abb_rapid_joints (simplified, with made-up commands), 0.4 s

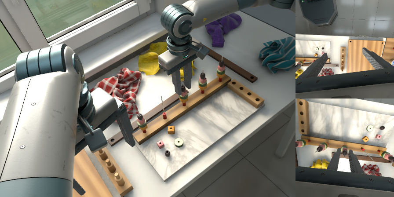R joints 101 17 -92 89 -79 92 -98, 620 -23 127, -1 0 -100, 18 98 0, 29. L joints -22 136 35 105 132 -83 36, 507 349 301, 0 0 -100, 0 100 0, 128. Torso joints 574. Camera 219 409 780, 54 -38 -76, -70 -69 -15
T_ROB_R: MoveAbsJ [101.4,17.1,-91.8,88.9,-79.1,91.8,-97.5], v10, fine, tool0;
T_ROB_R: g_MoveTo 29.5;
T_ROB_L: MoveAbsJ [-21.6,136.1,34.6,105.1,131.8,-83.4,35.6], v10, fine, tool0;
T_ROB_L: g_MoveTo 128.0;
Set_torso [574.4];

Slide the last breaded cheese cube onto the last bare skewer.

T_ROB_R: MoveAbsJ [101.7,17.2,-91.6,90.2,-78.7,91.9,-96.3], v20, fine, tool0;
